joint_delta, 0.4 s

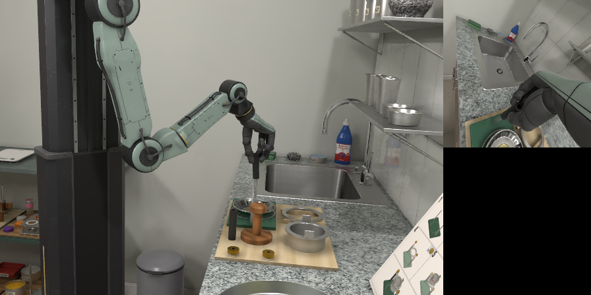R joints -81 7 119 3 -88 -4, 128 509 1093, 1 2 -100, 6 100 2, 16, tips 20 37 149, 31 72 150, 8 71 150, -14 49 77. Torso joints 833. Base. Camera 1224 -584 1466, -74 63 -22, 64 77 5

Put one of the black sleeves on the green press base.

R500484476500539498497t500502500i500499500m500499500r500499501 B500500500
